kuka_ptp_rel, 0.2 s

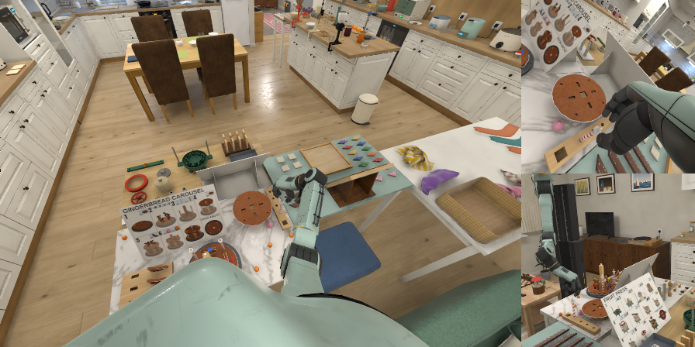R joints -35 28 65 35 -80 -71, 495 445 189, 1 0 -100, -24 97 0, 34, tips 20 29 148, 31 83 149, 8 83 149, -14 49 79. Torso joints 842. Base. Head 54 50. Camera 75 62 1038, 38 52 -77, 81 -59 0

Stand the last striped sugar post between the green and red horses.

PTP_REL {A1 0.00, A2 0.55, A3 -4.75, A4 0.52, A5 3.45, A6 -2.46}
